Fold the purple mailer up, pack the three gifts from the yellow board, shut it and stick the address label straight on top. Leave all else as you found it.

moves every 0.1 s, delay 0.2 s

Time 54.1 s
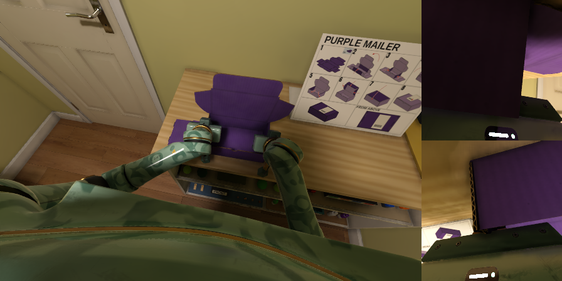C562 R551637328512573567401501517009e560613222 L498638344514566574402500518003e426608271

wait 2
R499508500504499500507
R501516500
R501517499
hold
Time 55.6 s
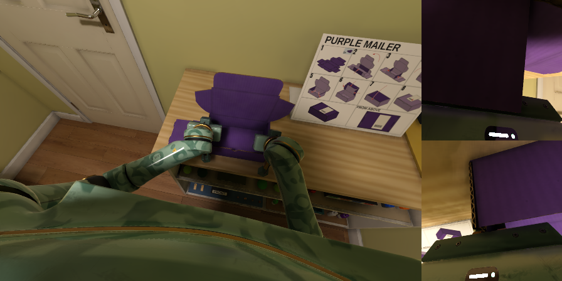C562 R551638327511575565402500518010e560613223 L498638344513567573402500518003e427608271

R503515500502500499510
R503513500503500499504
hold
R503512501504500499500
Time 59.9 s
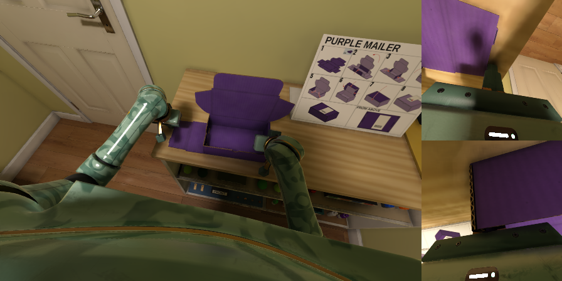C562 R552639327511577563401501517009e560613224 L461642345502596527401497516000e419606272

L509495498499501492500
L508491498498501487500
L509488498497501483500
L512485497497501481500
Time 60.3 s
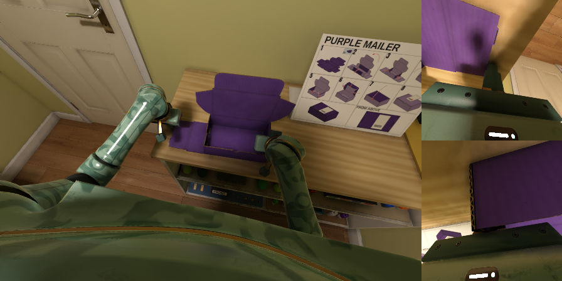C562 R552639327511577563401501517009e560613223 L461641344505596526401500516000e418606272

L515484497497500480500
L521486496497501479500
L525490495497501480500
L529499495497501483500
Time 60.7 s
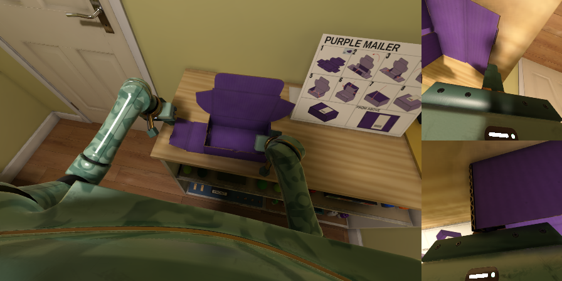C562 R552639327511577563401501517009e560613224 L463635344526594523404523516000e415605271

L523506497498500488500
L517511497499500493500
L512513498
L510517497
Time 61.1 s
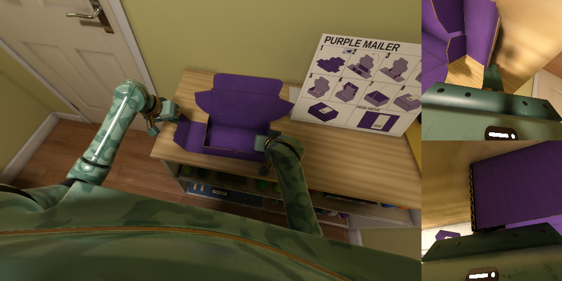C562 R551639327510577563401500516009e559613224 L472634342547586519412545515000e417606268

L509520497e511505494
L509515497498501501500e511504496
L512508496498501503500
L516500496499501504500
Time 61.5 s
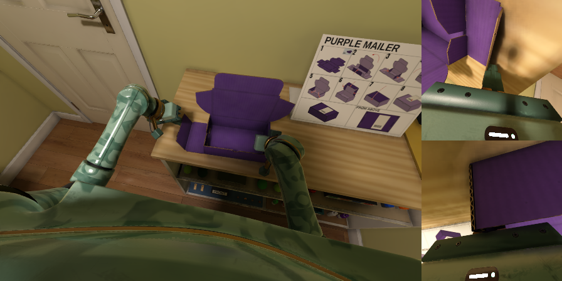C562 R552639328511577563401501517009e560613225 L474636343550584521413548515000e419607267

L519492495500501504500
L519486496502500502500
L516482497505498501500
L517483497507497502500
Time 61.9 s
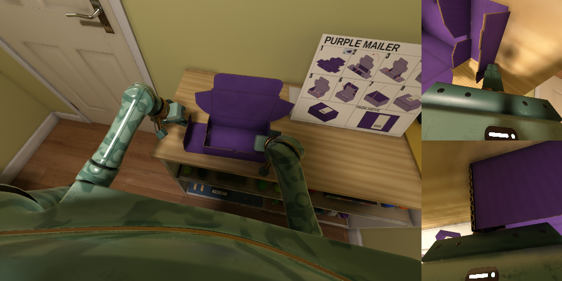C562 R551639327511577563401500516009e559613224 L478634341546587520411543515000e421607268

L520484497509496504500
L522485497510496506500
L522488496510497507540
L514493498511497509540
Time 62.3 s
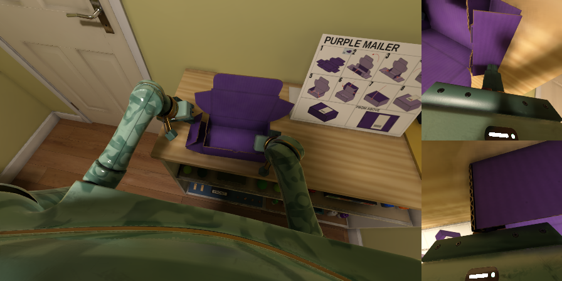C562 R551639327510577563401500516009e560613224 L485627340541586530409538515000e425609268

L506498499511497508540
L505504499508498499535
L508508498506498489510
L511508498505498485500
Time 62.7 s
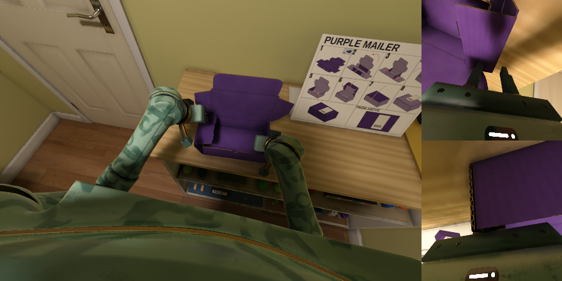C562 R551639327510577563401500516009e560613224 L491624339530584545405526516040e430610266

L514506497505497487485
L516504497508497496500
L515504497510496505500
L510509497511497512497
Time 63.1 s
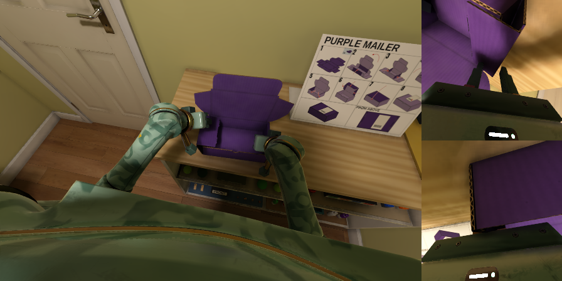C562 R551639327510577563401500515009e560613224 L495627338542574552410540515036e426611259

L505514498510498515487
L499517499508499516500
L500519499505500515490
L498518500503500515489
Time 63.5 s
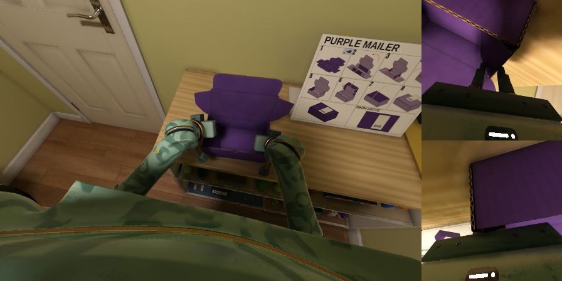C562 R551639327510577563401500516009e560613224 L499629337529569566405525517025e432612254

L498519500501500514500
L497521500499500509500
L497521501
L497517501
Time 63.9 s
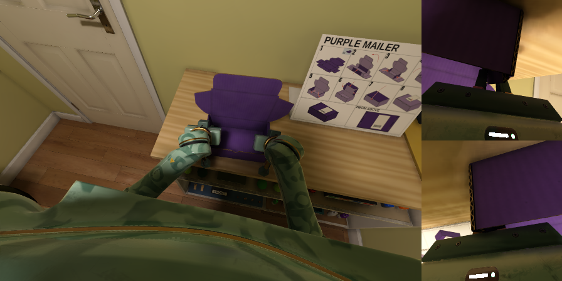C562 R551639327510577563401500516009e560613224 L498634337514569571401503517017e435613254

L497514501499501500492
L498509501500501499492
L500505501501501499495
L500504501502501499495
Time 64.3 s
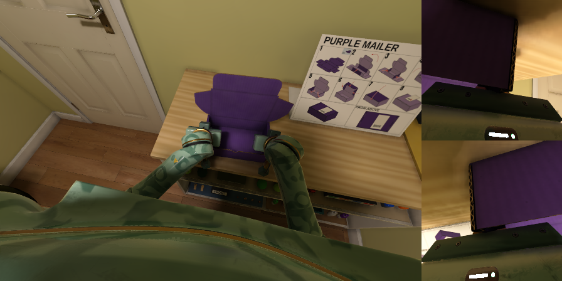C562 R551639328510577563401500516009e560613224 L497637338511571570401500516010e436613254

L500504501502501499495
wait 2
L500511501501501499507
L499518501
L499519500
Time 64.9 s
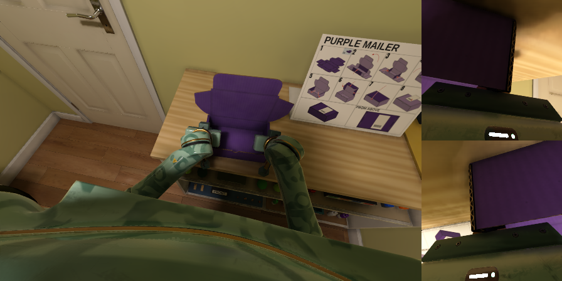C562 R551639327510577563401500516009e560613224 L497637337512571569401500517009e436613254

hold
R500501502500500500500 L500500502501500500500
hold
hold
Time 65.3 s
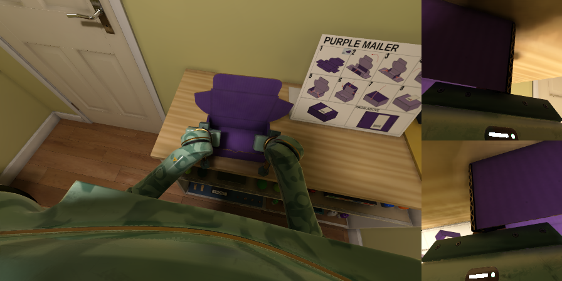C562 R551639328510577563401500516009e560613224 L497638337512573568401500517010e437613254

hold
L500501501502500499500
L500501501502500499490
hold
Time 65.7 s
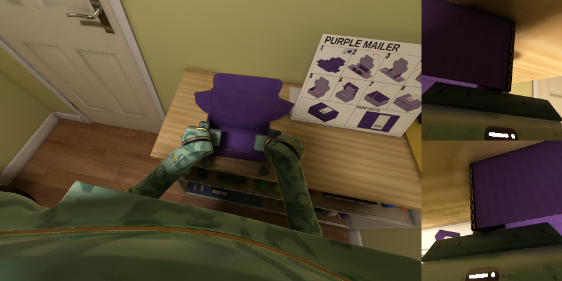C562 R551639327510577563401500516009e560613224 L497638337511573568401500517010e437613254

R499499500 L500499501
R500493500 L500493501
R500489500 L500490501
L500492500
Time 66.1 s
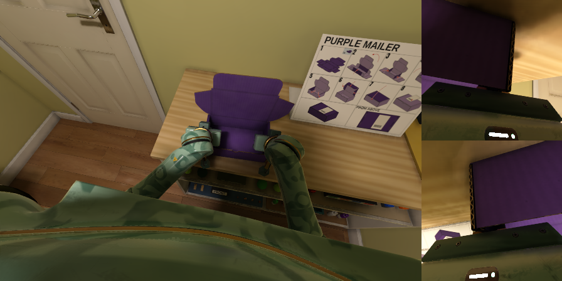C562 R551639327510577563401500516009e560613224 L497638337512573568401500517009e437613253

R499497500 L499497500500500500500
hold
hold
B500499500
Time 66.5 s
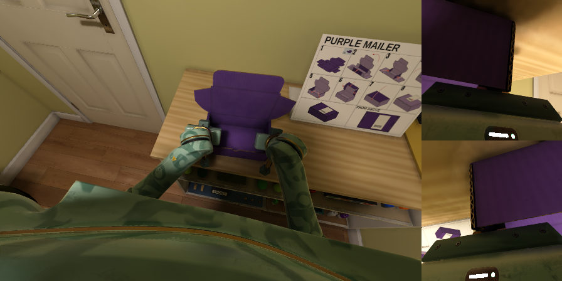C562 R551636327510577563401500516009e559613224 L497635337512572568401500517009e437613253

B500494500
B500487500
B500479500
B500472500
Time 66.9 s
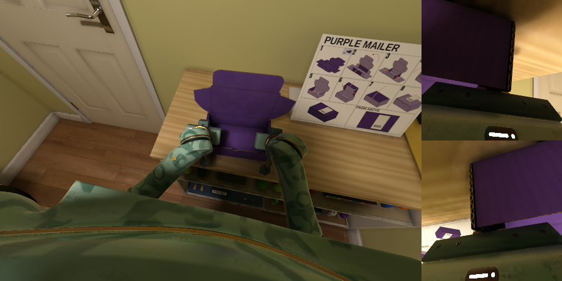C562 R551636327511577563401500516009e559613224 L497635337512572568401500517009e438613253

B500465501
B500458501
B499452501
B499448500
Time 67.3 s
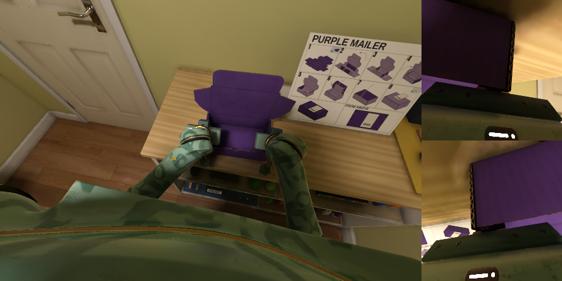C562 R551636327511577563401500516009e559613224 L497635337512572568401500517009e438613253

B500445500
B500443500
B500442501
B500442501
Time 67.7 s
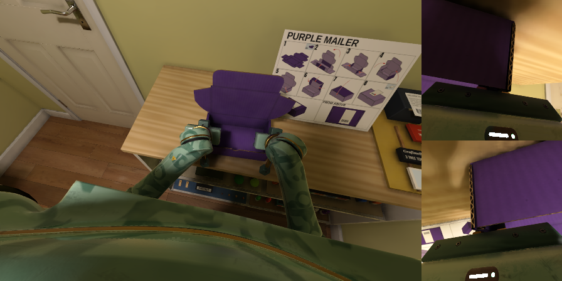C562 R551636327511577563401500516009e559613224 L497635337512572568401500517009e438613253

B500443501
B499444500
B499448500
B500453500
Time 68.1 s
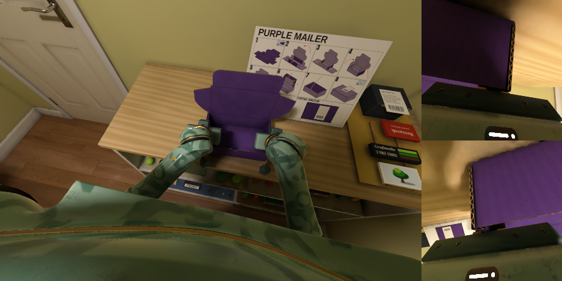C562 R551636327510577563401500516009e559613224 L497635337512572568401500517009e437613253

B500458501
B500465501
B500472500
B500479500
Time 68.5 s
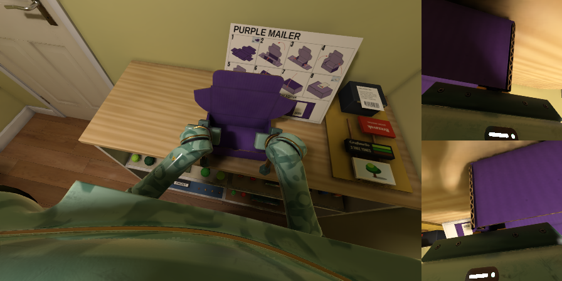C562 R551636327510577563401500516009e558613224 L497635337512572568401500517009e437613253

B500487500
hold
hold
hold
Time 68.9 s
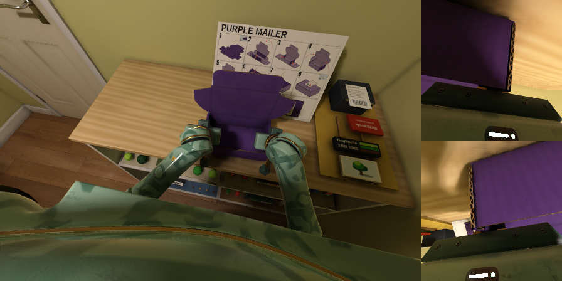C562 R551636327510577563401500516009e558613224 L497635337512572568401500517009e437613253

hold
hold
hold
hold
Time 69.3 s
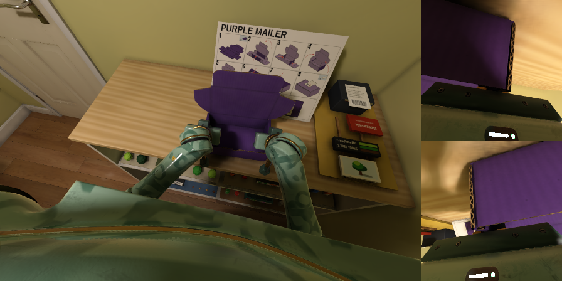C562 R551636327510577563401500516009e559613224 L497635337512572568401500517009e437613253

R500506497500503500500 L501506502500503500500
R500511494500505500500 L502511504500505500500
R499509495500504500500 L501509503500504500500
hold
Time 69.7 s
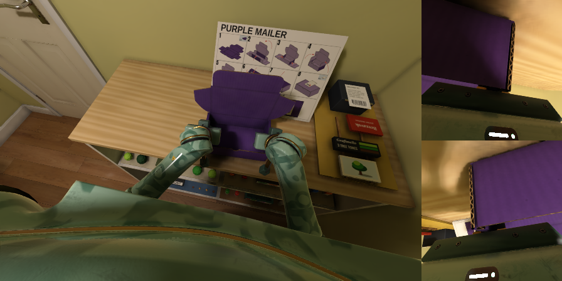C562 R551637327511577563402500518009e558613224 L497636338513572568402500518009e437613254

hold
R500501500
L500502501501500499521
L500501500
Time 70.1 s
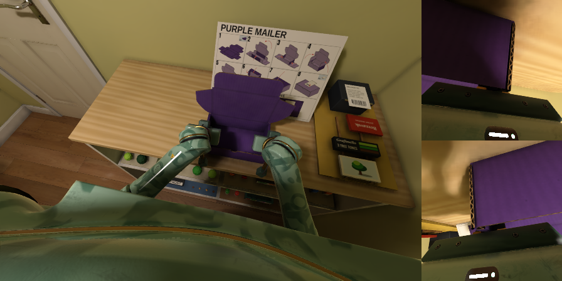C562 R551639326514577562402500521009e557613223 L498638338515573567402500522009e435612255

L499498498500500500500
L497487490
L495474481
L493466476
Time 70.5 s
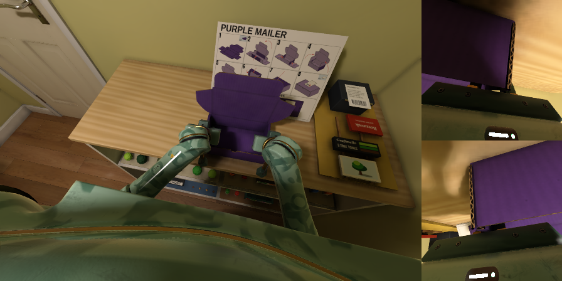C562 R551639326513577562402500521009e557613223 L498637338515573566402500522030e435612255

L490466477e502501483
L481472488501502500500
L473479499501505500500
L473486505501511499500
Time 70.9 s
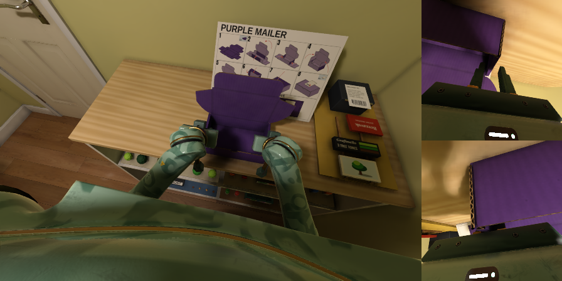C562 R551639326513577562402500521009e557613223 L495625329516573567403500522030e436613248

L480492506502516497500
L485495508502518497500
L488496511502518497500
L490496514502518497500
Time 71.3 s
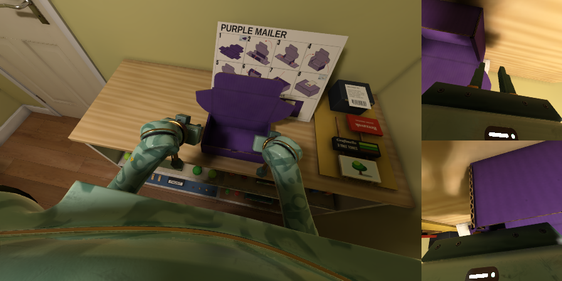C562 R551639326513577562402500521009e557613223 L485619330527571565407502536030e422611250

L493496515502518496518
L496496516502519496500
L497496517502519497500
L498496518502518497500
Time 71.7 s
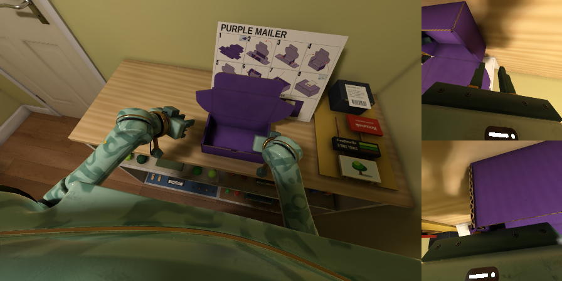C562 R551639326513577562402500521009e557613222 L481617335546568557419504559041e404603258

L498497518502518496500
L498497517502518496500
L498497517502519496500
L498496518502518497500
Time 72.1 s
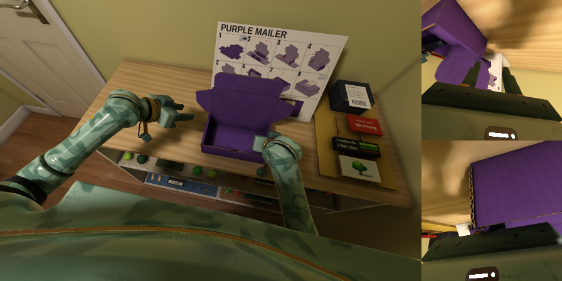C562 R551639326513577562402500521009e557613222 L480616343562564545438506578048e394594268

L498497518502518497500
L498497517502518497500
L499497517502519496500
L502497517502518496500
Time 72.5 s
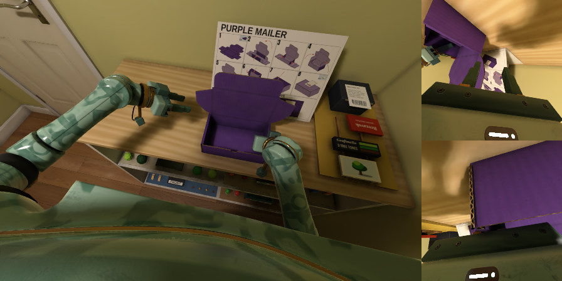C562 R551639326513577562402500521009e557613222 L478615350575560529460506592048e391587278

L504498517502518496500
L507500516503518497500
L510501513503518497500
L514502510502518497500
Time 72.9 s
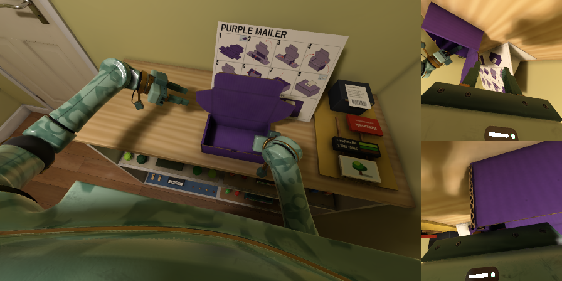C562 R551639326513577562402500521009e557613222 L479614358583555509486505599048e399586289

L517501507502517497500
L524501501502514498500
L528500494501510499500
L518500485
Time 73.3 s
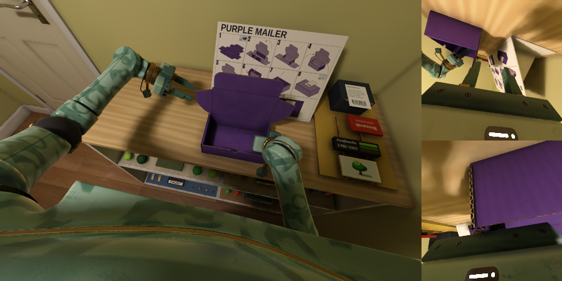C562 R551639326513577562402500521009e557613222 L484614362586550488513501599048e412584300

L504500479
L498500475
L503499476
L510500478
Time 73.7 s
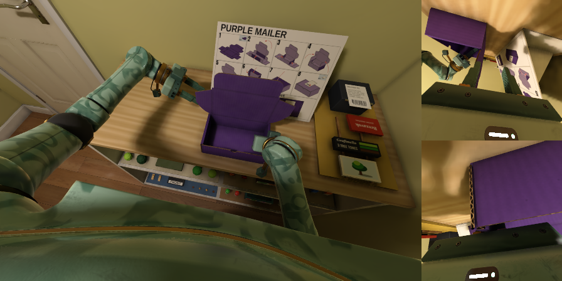C562 R551639326513577562402500521009e557613222 L491614357585550481521500598048e415585301

L515500480
L517500484
L518499488
L519500492
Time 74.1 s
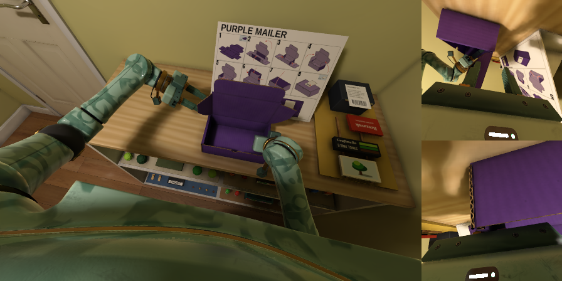C562 R551639326513577562402500521009e557613222 L494614348584550482521500598048e411588295

L520500495
L520499500
L519499505
L516500508
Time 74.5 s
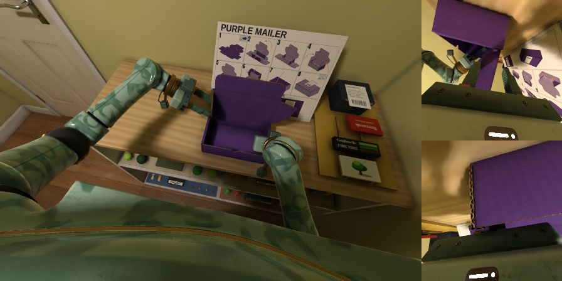C562 R551639326513577562402500521009e557613222 L501614344584550481522500598048e414590295

L513500507
L506500501501504500500
L501499495501507500500
L499499495500505500500
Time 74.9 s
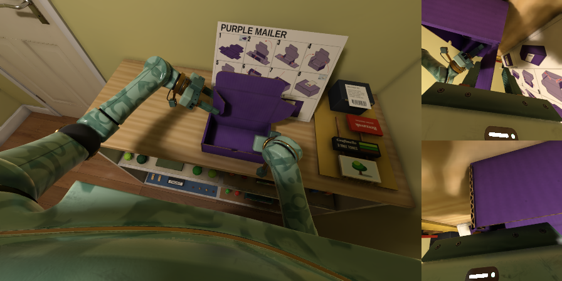C562 R551639326514578562402500522009e556613223 L508614347585550481522501598048e420590298

hold
L500500499
L500500500500500500460
L500500500500500500460
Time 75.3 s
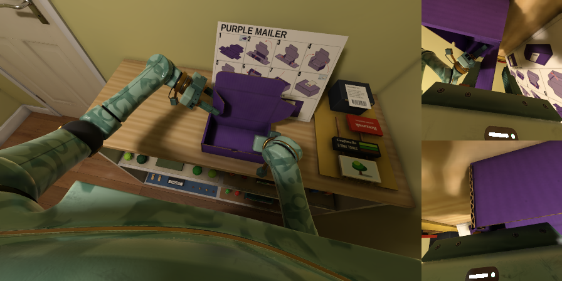C562 R551639326514577562402500521009e557613223 L508614345583550475528500596048e421589299

L500500500500500500469
hold
hold
hold
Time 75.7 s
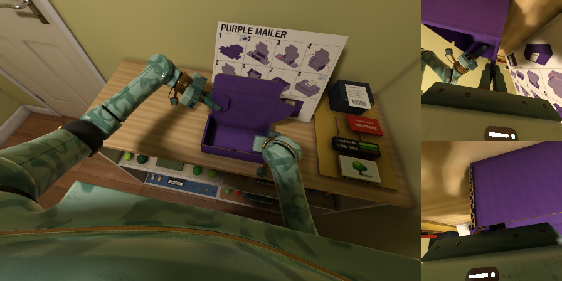C562 R551639326513577562402500521009e557613223 L508614345583550475528500596007e421589299

L500500500500500500540
L500500500500500500540
L500500500500500500540
L500500500500500500540
L501500499500500500540
L501499500500500500521
hold
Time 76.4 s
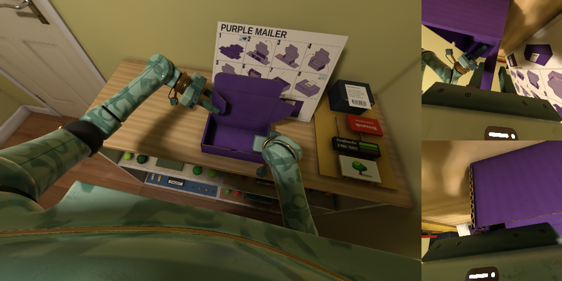C562 R551639326514577562402500521009e557613223 L508614345583550475529500596045e421589299

hold
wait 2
L492495502
L476486506
L468477509501499502500
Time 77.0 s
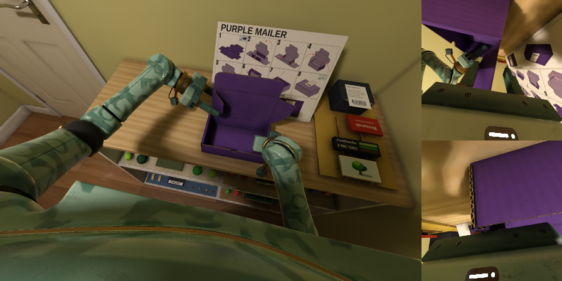C562 R551639326514577562402500521009e557613223 L508614345583550475529500596054e421589299

L471473508502499506500
L483472505502499511490
L492470502503499515500
L498469500504498516500
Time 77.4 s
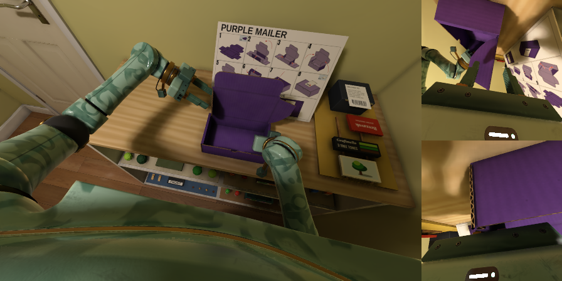C562 R551639326513577562402500521009e557613222 L498606348581553477527500596054e413584301

L501468499504498517500
L506473498504498517500
L514479497504498517500
R500501501501500500521 L523489495504499515500
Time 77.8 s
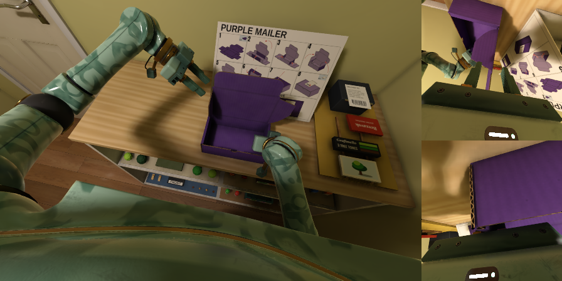C562 R551639326513577562402500521009e557613223 L496593349568571482524501597044e410573308

L531500493503499512500
R499493495 L530510493502499508500
R497479484 L521515495
R496466476 L511512497500500500460
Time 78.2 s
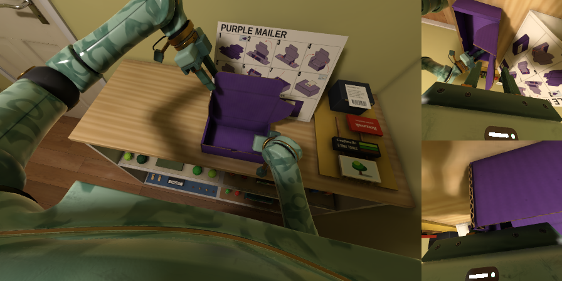C562 R551639326513577562402500521030e557613223 L504589347551585488522500598044e418564316

R496462473 L504506498500500499460
R510467476 L501501499501500500467
R532478481e510500490
R548488486500500500540e525500491 L500500500500500500500
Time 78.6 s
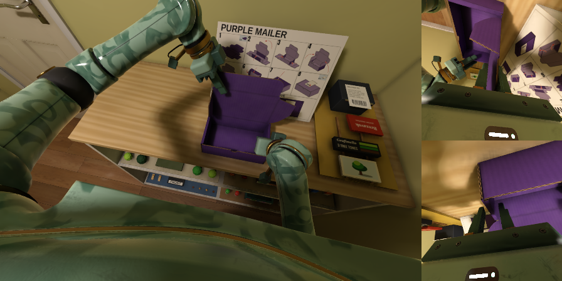C562 R550627317513577563402500521030e552613217 L511593345549587489522500598003e424566316

R555495488500500500540e532499490
R549499490498497498540e534498493
R536500492495490496519
R525500495494485496500
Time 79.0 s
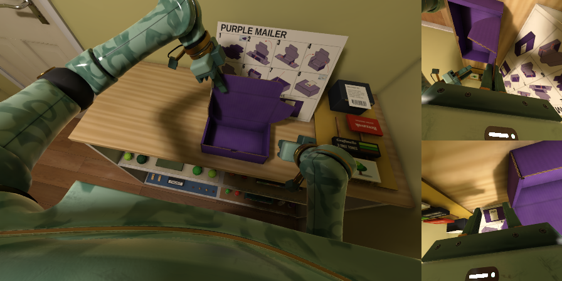C562 R566621311513577563402499521063e559613212 L510594345549587489522500598003e423566316

R522500495493483496500
R522500494492483495500
R522499494492483495500
R522499495492483495500
